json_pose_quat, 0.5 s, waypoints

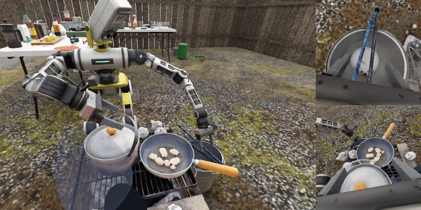R 575 60 713, -4 79 -62, 100 9 4, 110. L 445 561 333, 43 13 -89, 31 -95 1, 85. Camera 1052 80 1031, -83 22 -50, 25 97 2
{"right": {"position": [0.575, 0.060, 0.713], "rotation": [0.309, -0.601, -0.669, -0.310], "gripper": 0.110}, "left": {"position": [0.445, 0.561, 0.333], "rotation": [0.031, -0.960, -0.153, -0.231], "gripper": 0.085}}

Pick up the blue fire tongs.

{"left": {"position": [0.467, 0.569, 0.254], "rotation": [0.031, -0.960, -0.153, -0.232]}}
